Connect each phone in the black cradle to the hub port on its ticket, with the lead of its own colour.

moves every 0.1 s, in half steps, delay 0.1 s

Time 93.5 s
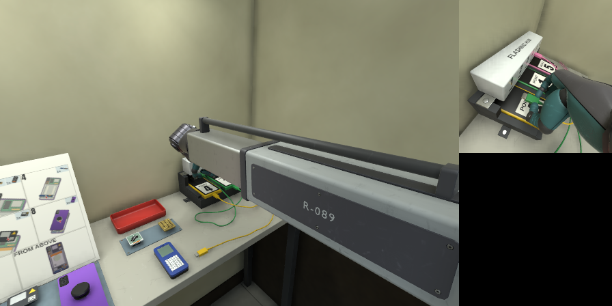C521 R473600450477595522580505560000t518534604i519561604m507533575r492529568l483531560e479551399

R485500525503500503500
R486498523
R491498517501502501500
R495500513
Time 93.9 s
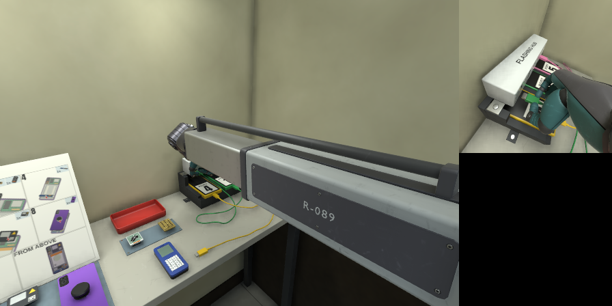C521 R470600455476594523580506559000t518534604i519561604m507533575r492529568l483531561e476551403

R497500508
R497500506
hold
R500500503
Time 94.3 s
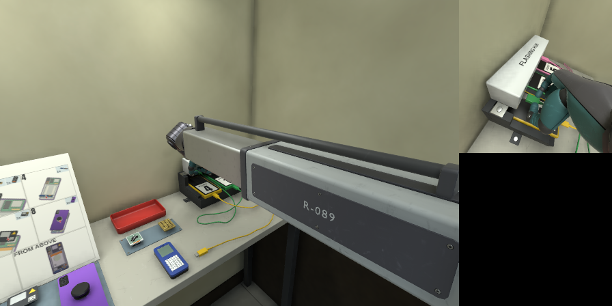C521 R469600456476594523580506559000t517534604i519561604m507533575r492529568l483531561e475551404

Rt501503498
Rt501504498i501494497m500500499r500500498l501500500
Rt501506497i501492496r500500497l501500499
R500500503499500501500t502510495i502489494m500499498
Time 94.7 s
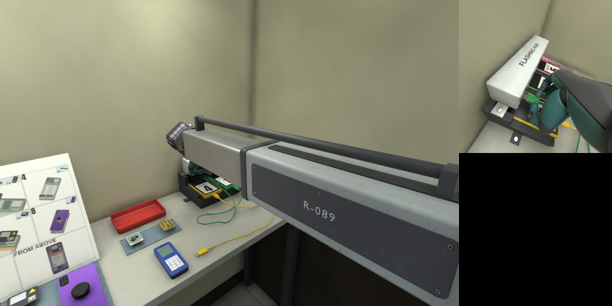C521 R469600456476594523580506559000t517534604i519560604m507533574r492529567l483531560e476551404

R500502503497502503500t502514493i503486492m500499498r500500496l501500499
Rm500499497l501500499
R499500501499502501500t502514492m500500497r500500497l501500498
R499500501498504504500
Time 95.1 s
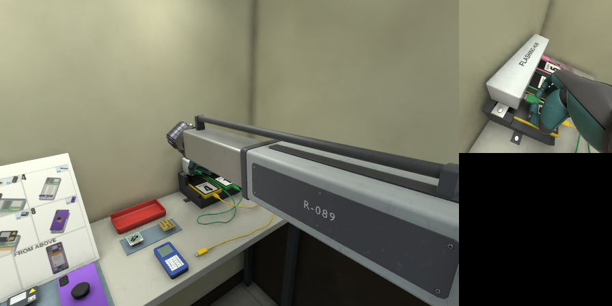C521 R469600456475594523581507558000t517534604i519559604m507532572r492529565l483531558e476550405

hold
R498502504497504503500
hold
R498502504499504501500
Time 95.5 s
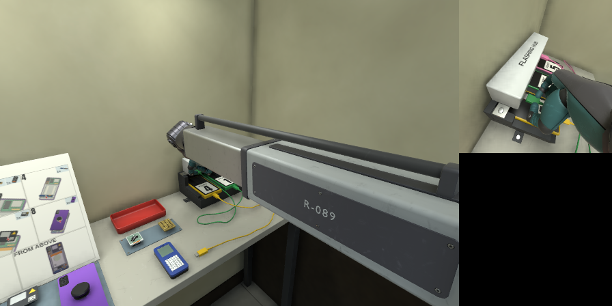C521 R469600456474594522582510556000t517535604i519559604m507533571r492529564l483531557e475550406

R497502506
R495502507500504500500
R495502507500504500500
hold
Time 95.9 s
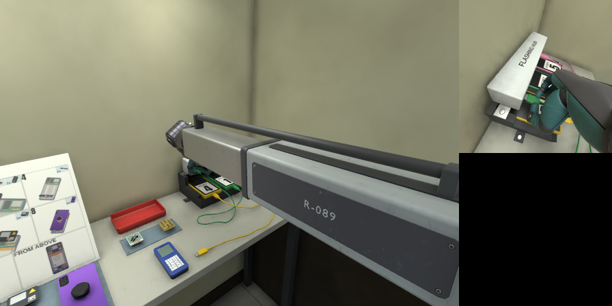C521 R468600456474594523584510554000t516535604i519559604m507533571r492529564l483531557e474550406

hold
R497502506497500500500t504516490i503485491
R497502506497502503500t505519487i504483488
R497502506497502503500t505520487i504482488m500500499
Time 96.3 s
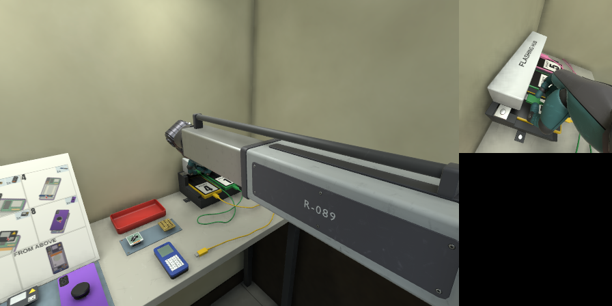C521 R468600456473594523584511553000t516535604i519559604m507533571r492529564l483531557e474550407

R497502506497502503500
R497502506496502504500
hold
R497502508497500503500
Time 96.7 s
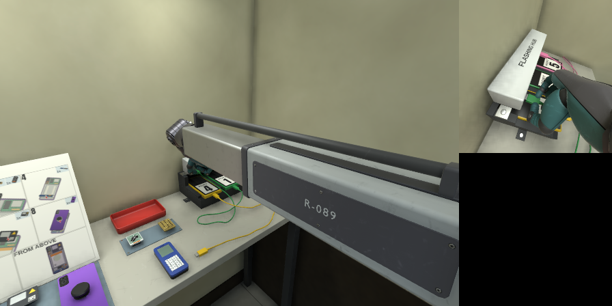C521 R468600456471593521585514552000t517535604i519559604m507533570r492529564l483531557e475549407

R495502510497502503500
R495502510
R494504511
R494504511
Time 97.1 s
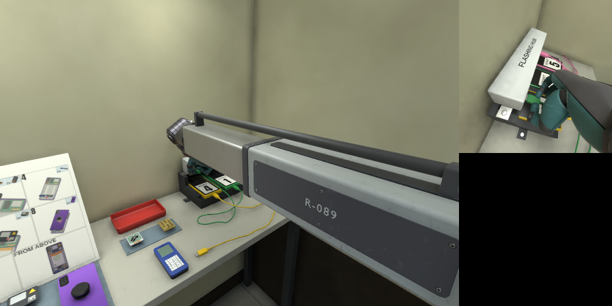C521 R467600457470593521585516551000t516535604i519559604m507533570r492529564l483531557e475549408

R494504511500498500500
R497502508500496500500
R497502508497494500500
R495502510497494500500
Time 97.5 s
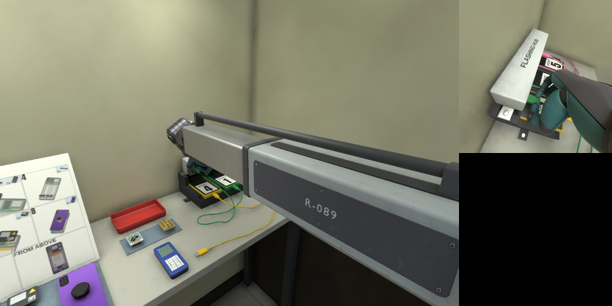C521 R467600457470593519583516553000t516535604i519559604m507533570r492529564l483531557e475549409

R495502510500496500500
hold
hold
R498502507t505516491i503486492
R500502506t502506497i501495498
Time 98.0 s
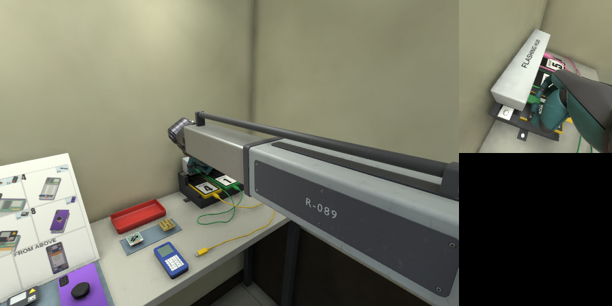C521 R467600457469593520583516554000t516535604i519559604m507533570r492529564l483531557e475549409

R500500503t500499500i500501500r499500500l499500500
R500500503r500500501l499500500
Rt500499500r501500500l501500500
Rt500499500i500500499r501500500l501500500
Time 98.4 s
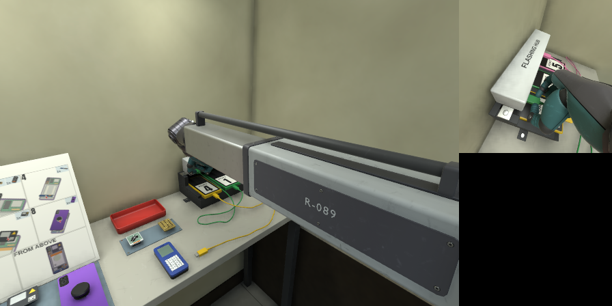C521 R467600457469593520583516554000t515533605i519562604m507533570r493529565l482531557e476549409

R501500501t501496501i500502500
Rt501493501i499506501m500500505r499500503l500500504
Rt502494499i499506501m499502509r499501505l500500505
Rt501498499i499504501r499500506l500501510
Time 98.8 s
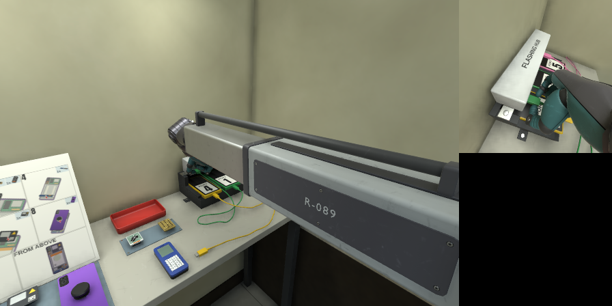C521 R467600457470593519583516554007t516528605i518566605m507533574r492529567l482531560e476549409

R503498500i500501500m499503509r499500503l500501506
R504484496i500499500m500501504r499501503
R510468491m500501503r500501503l500501502
R520460477m500501503r500501503l500501502
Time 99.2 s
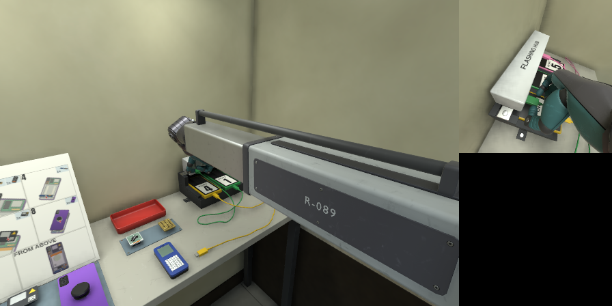C521 R468596456470593519583516554008t517528605i518567605m507535581r492530573l482531565e476546408

R530462465r500501503l500501502
R530472465m500501503r499501503l500501502
R525480472m500501502l500501502
R513490485m500500502r500500502l501500504
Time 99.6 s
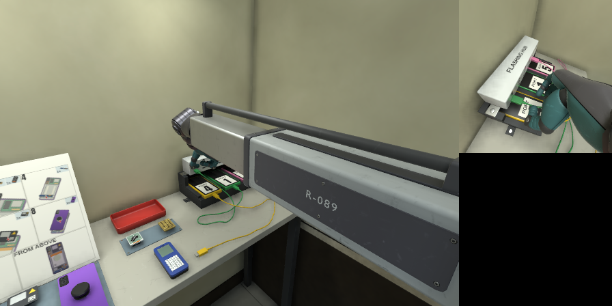C521 R474590449469593520583516554009t517528604i518567605m507536585r491531577l481533568e482540401

Rm500500502
Rr500500501
Rl500500501
hold
R499500501 B499499500
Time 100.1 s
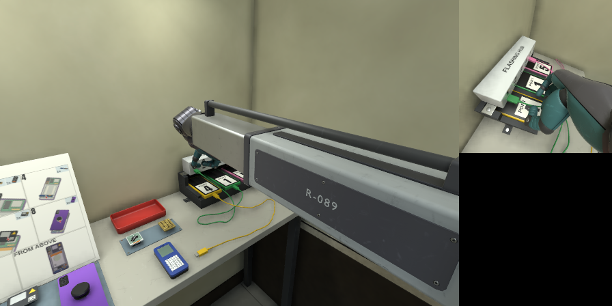C521 R474590449470593519583516554008t517528604i518567605m507536586r491532579l482532570e482540400

R494500505 B497497500
R490500507 B495496500
R487500509 B493495500
R481500512 B492493500
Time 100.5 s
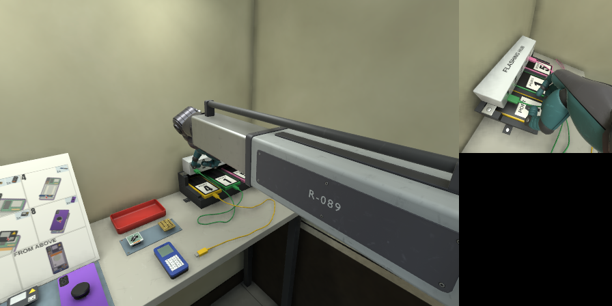C521 R474590449470593519583516554008t517528604i518567605m507536586r491532579l482532571e482540400

R478500514 B490491500
R477500516 B489491500
R475498514 B488491500
R472498514 B488490500
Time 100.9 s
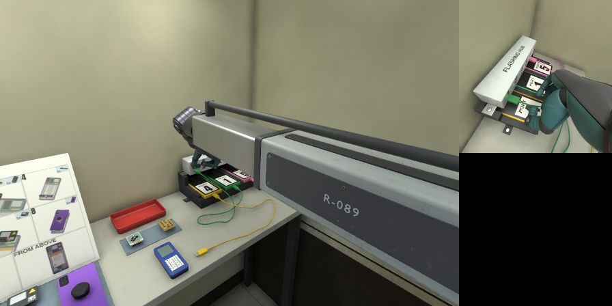C521 R474590449470593519583516554008t517528604i518567605m507536586r491532579l482532571e482540401

R475500514 B488490500
R478500514 B489491500
R477500513 B490492500
R480500510 B491492500
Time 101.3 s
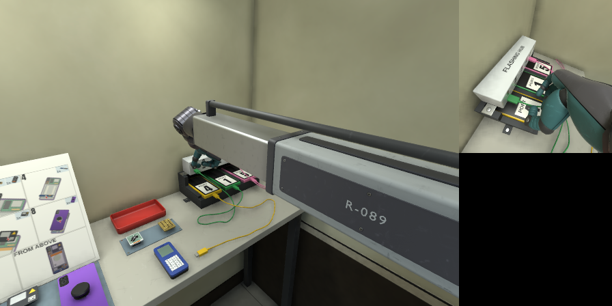C521 R474590449470593519583516554008t517528604i518567605m507536586r491532579l482532571e483540401

R485500511 B492494500
R491500508 B494495500
R493500504
hold
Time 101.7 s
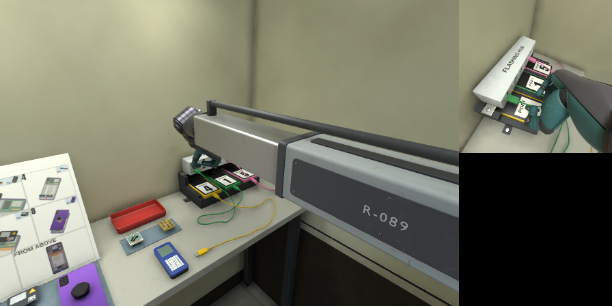C521 R474590449470593519583516554008t517528604i518567605m507536586r491532579l482532571e483540401

hold
hold
hold
R503504492500492500500
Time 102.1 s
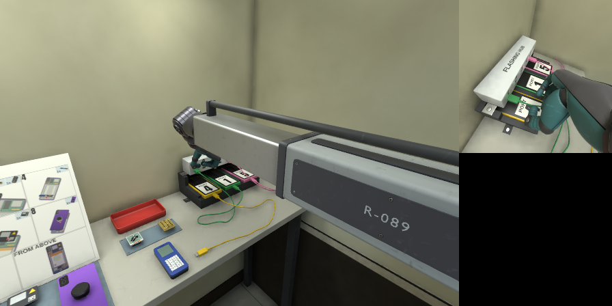C521 R474590449470593519583516554008t517528604i518567605m507536586r491532579l482532571e483540401

R505508479500484500500
R507512466503474500500
R509514459503468500500
R511516455503466500500
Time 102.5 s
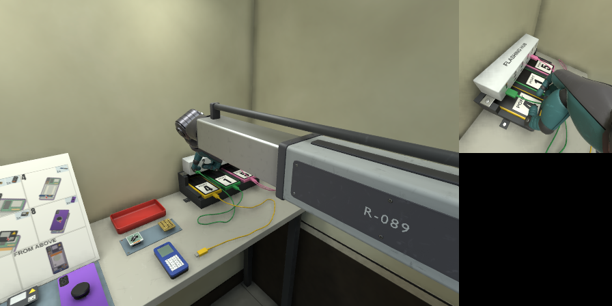C521 R475592443468593516574515565008t517528604i518567605m507536586r491532579l482532571e489542393

R511516455503464500500
R512516454503464500500
R512516454501464499500
R511516455501464499500
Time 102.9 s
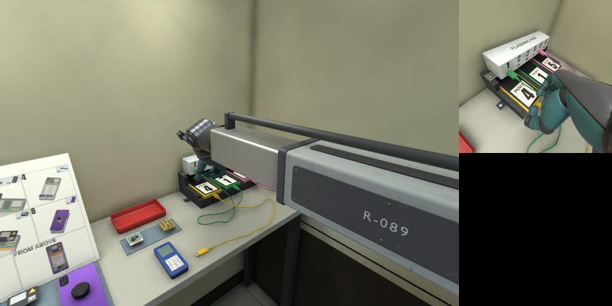C521 R477595433465593509555513583008t517528604i518567605m507536586r491532579l482532571e498546382

R509516457503464500500
R509516454503464500500
R509518454501464499500
R509518454500464500500
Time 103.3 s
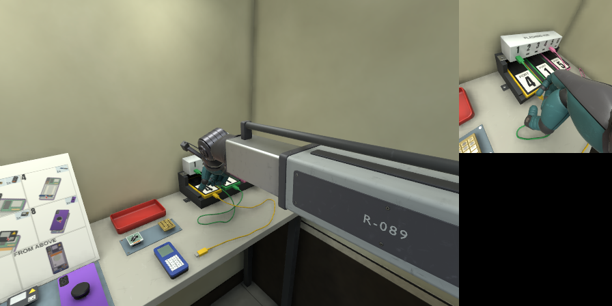C521 R478599423465594501531510594008t517528604i518567605m507536586r491532579l482532571e506549373

R509516457501464501500
R509516457503464500500
R509518454503464500500
R509518454501464499500
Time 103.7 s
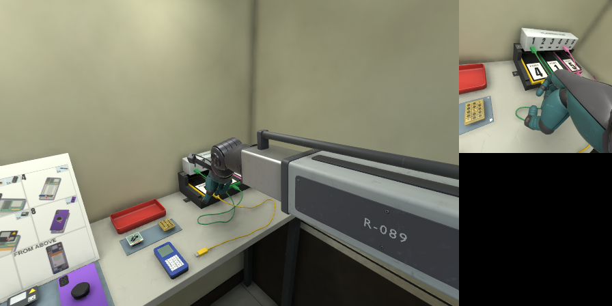C521 R480603413466594494505509599008t517528604i518567605m507536586r491532579l482532571e514553366

R509518454501464499500
R510520451500464500500
R510522451500464500500
R510524448503464500500
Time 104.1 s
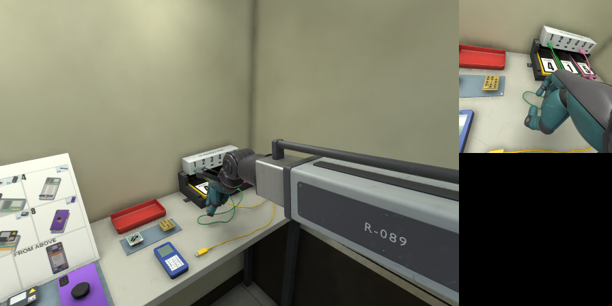C521 R482607402470594486479507597008t517528604i518567605m507536586r491532579l482532571e521556361

R510526445503464500500
R511530444500464500500
R510528448500466500500
R509524457500472500500
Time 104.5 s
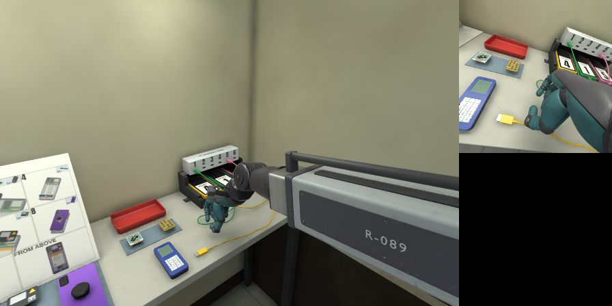C521 R484613390474595481455506589008t517528604i518567605m507536586r491532579l482532571e526561355

R506518468500480500500
R504510483
hold
hold
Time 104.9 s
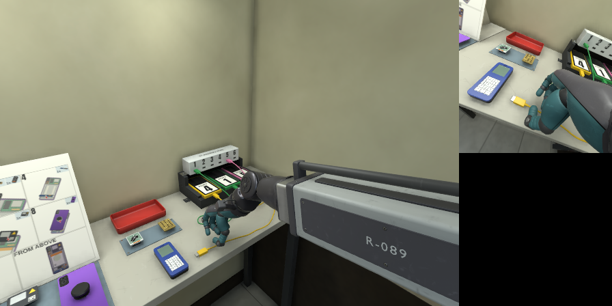C521 R485616384477595478444505583008t517528604i518567605m507536586r491532579l482532571e528563353

hold
R489514494500498500500
R479528486
R478534485
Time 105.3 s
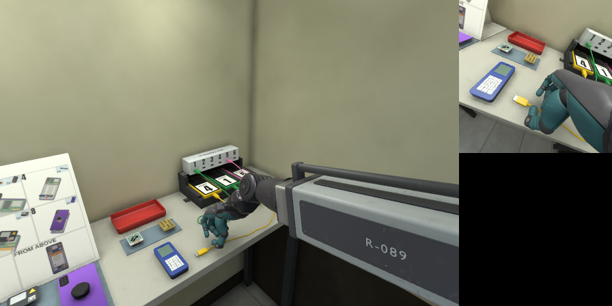C521 R483619382477595478444505582008t517528604i518567605m507536586r491532579l482532571e526565352

R484534488
R490530492
R499524499
R501514501
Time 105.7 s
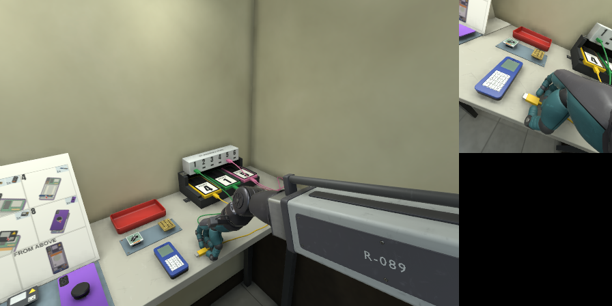C521 R480624380477595479444505582008t517528604i518566604m507536586r491532579l482532571e524569350

R501510501499500499500
Rt500501500i499501503
Ri499502503
Rt500502500i499501503
Rt500505500i500498502
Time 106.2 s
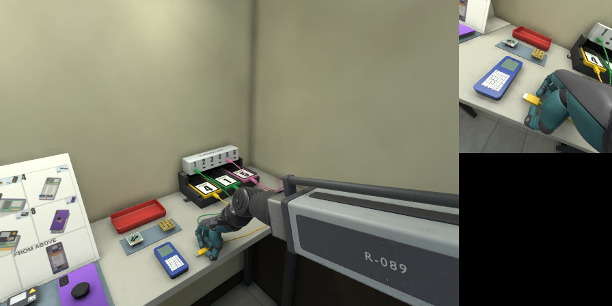C521 R480624380477595479444505583006t517529604i518565603m507536586r491532579l482532571e524570351

Ri500497502
Rt500504500i500497501
Rt500503500i500497501
Ri500499501
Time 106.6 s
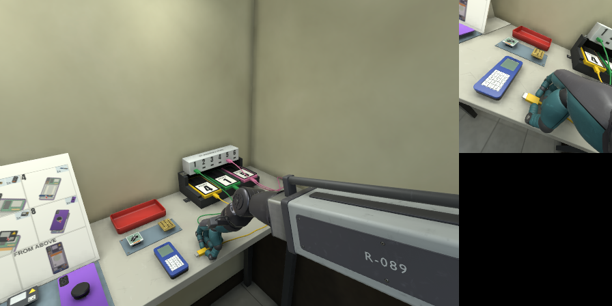C521 R480625380477595478444505582001t518533604i519561603m507536586r491532579l482532571e524570351

Rt500499500l501500500
Rt500502499i500498500m500499497r500499496l501500497
Rt500503498i500496499m500498496l502499496
Rm500498496r500499496
Rt500504498i501495499m500498496r500499496l502500496
Rt500504499m500498496r500499496l502499496
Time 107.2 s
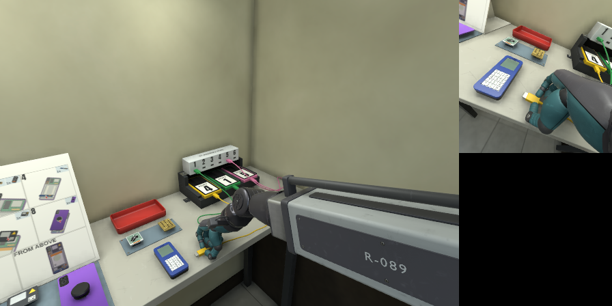C521 R480625380477595478444505582000t518534603i519561602m507534582r491530575l483531566e524570351

Rm500499496r500499496
R500504500m500499496r500499496l501499496
R500492500t499504498m500499496r500499496
R500474500500502500500m500499496r500499496l500500497
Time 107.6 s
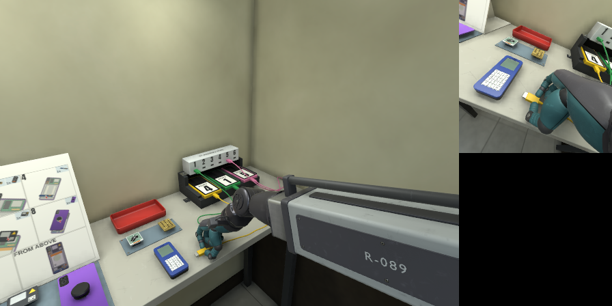C521 R480624380477595478444506582000t518534604i519561604m507533577r492529571l484530561e524569350

R503446503500510500500m500499496r500499496l500500498
R504428507500518500500t500501499i500496499m500500496r500499496
R509430527500528500500i500497499m500501498r500500497l500501500
R515446549499534501500i500496498l500501501
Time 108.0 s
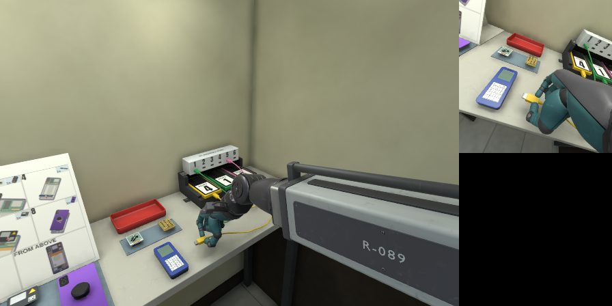C521 R481611382475595481455505589000t518534604i519561604m507532573r492528567l483530558e524559349

R518468567499536501500t500502498i501495497r500501498
R520482579500538500500t500503498i501494497m500500499r500501497l501500500
R523490585501538499500t500504498m500500498r500500497
R524492583501538499500i501493497r500500497l501500499
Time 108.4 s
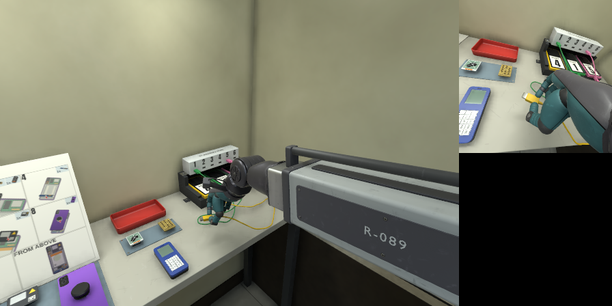C521 R486606400470595489483506598000t518534604i519561604m507533571r492529566l483531558e523555357

R523492582500538500500t500505497r500500497
R523492585500538500500m500500499
R524492586501538499500
R523492585500538497500
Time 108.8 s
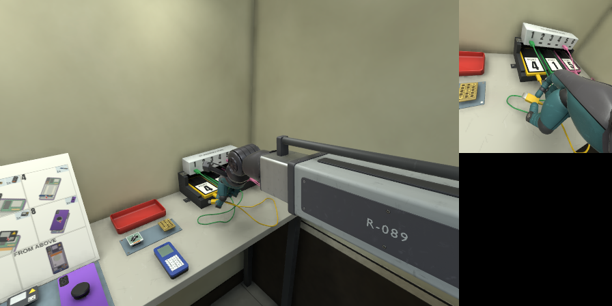C521 R490604416468595496507506600000t518534604i519560604m507533570r492529565l483531557e520553368

R521492583501538499500
R523492585501540499500
R523492585500538500500
R521492583500538500500
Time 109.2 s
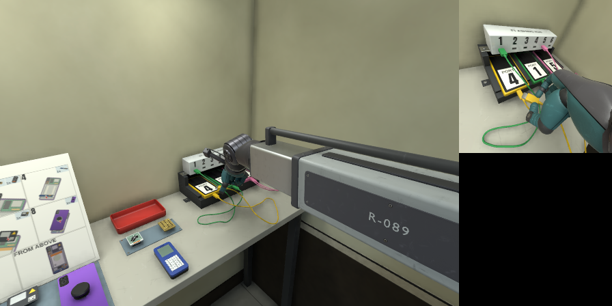C521 R494602433468595505535506594000t518534604i519560604m507533570r492529565l483531557e516551382

R521492583500538497500
R521492583500538497500
R521492583501538499500
R519494580500538500500
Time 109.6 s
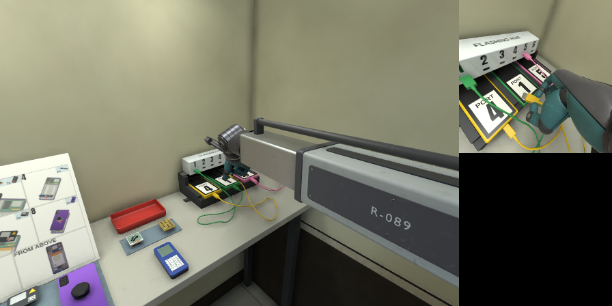C521 R499600451472595514559506581000t518534604i519560604m507533570r492529565l483531557e512550397

R509496578500538500500
R496500571501536499500
R486504553501528499500
R481506536500520500500
